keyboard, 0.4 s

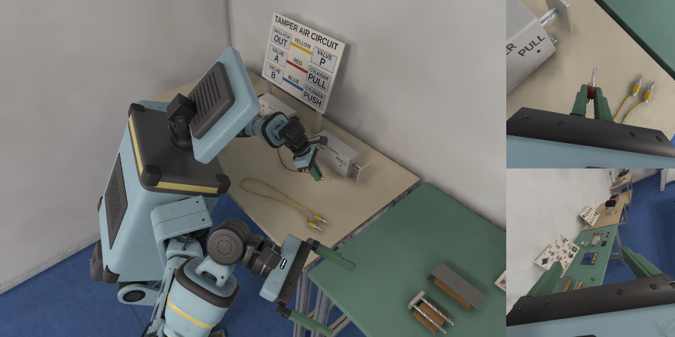R 117 610 300, 88 26 -39, -44 20 -87, 110. L 195 983 952, 48 86 -18, -35 0 -94, 13. Base. Camera 1065, -3 70 71, 100 4 0

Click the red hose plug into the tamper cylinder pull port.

L> d6 f4 w6 q16 x13
